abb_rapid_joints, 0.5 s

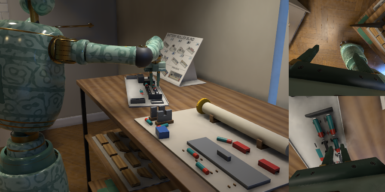R joints 94 62 -78 91 -132 113 -49, 548 -388 42, 0 0 -100, 66 -75 0, 24. L joints 112 90 -81 132 147 -128 89, 361 381 128, 0 0 -100, 0 -100 0, 110. Torso joints 206. Base. Camera -699 -1231 442, 77 56 -30, 59 -81 -1
T_ROB_R: MoveAbsJ [94.2,61.7,-78.0,91.5,-132.4,113.5,-49.3], vmax, fine, tool0;
T_ROB_R: g_MoveTo 23.6;
T_ROB_L: MoveAbsJ [111.6,90.0,-80.8,132.4,146.7,-127.7,89.0], vmax, fine, tool0;
T_ROB_L: g_MoveTo 110.0;
Set_torso [206.1];
Set_base [0.0,0.0,0.0];

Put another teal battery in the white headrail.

T_ROB_R: MoveAbsJ [90.8,83.2,-71.1,109.1,-129.5,117.7,-13.5], vmax, fine, tool0;
Set_base [0.0,0.1,0.0];
